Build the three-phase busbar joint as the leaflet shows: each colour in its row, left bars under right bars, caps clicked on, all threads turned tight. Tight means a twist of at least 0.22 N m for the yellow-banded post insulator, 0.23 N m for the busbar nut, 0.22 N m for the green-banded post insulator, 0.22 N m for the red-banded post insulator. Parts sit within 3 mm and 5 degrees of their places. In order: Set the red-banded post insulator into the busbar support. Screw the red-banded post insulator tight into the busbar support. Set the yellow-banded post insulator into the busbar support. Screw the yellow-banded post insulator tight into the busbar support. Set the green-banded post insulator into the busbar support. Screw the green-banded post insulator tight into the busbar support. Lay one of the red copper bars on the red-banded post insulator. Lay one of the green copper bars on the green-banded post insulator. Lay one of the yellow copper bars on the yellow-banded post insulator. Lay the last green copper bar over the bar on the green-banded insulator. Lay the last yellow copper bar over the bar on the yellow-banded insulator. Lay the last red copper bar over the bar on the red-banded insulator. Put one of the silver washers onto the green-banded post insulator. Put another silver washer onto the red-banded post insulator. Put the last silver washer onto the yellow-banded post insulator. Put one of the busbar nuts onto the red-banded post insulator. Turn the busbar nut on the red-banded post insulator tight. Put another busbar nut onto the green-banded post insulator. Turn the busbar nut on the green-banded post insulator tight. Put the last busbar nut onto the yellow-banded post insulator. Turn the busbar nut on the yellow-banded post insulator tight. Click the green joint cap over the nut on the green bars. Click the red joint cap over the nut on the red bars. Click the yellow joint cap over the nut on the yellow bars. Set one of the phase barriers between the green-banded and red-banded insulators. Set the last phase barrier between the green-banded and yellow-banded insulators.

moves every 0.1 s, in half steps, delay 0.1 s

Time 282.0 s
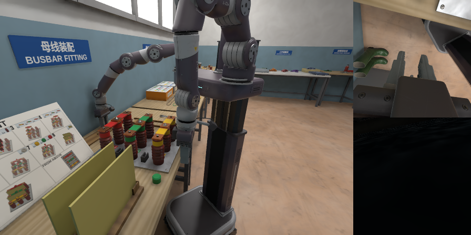C523 R380621497500600500524500597024e431516496 L508594373501600500521500598027e511466376

R503498500500498500485
hold
hold
hold
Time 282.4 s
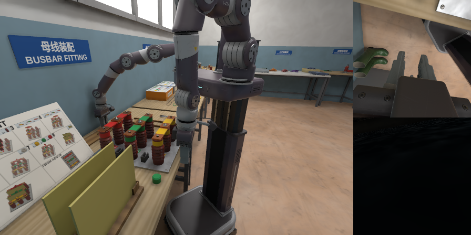C523 R380621497500600500523500597016e431516496 L508594373501600500521500598027e511466376

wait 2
R503474500
R503446500
R505410496
R511384491
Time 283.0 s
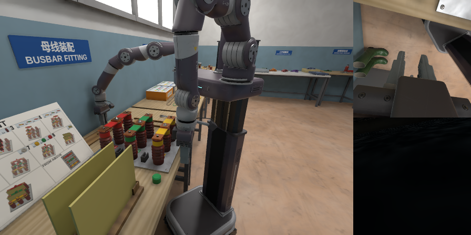C523 R380614497500600500523500597016e430510496 L508594373501600500521500598027e511466376

R518378481
R525390472500496497500
R530408465500474497500
R534426463501446498500
